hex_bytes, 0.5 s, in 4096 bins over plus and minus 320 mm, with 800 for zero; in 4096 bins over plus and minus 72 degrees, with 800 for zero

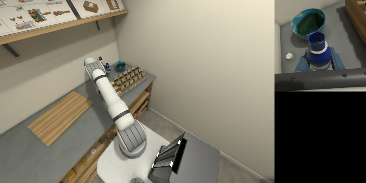R -312 606 845, 57 62 54, 61 13 -78, 40. Base. Camera 1574, 0 76 65, 100 0 0

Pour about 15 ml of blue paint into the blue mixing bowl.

642A2868A6618E384FFE3800800800
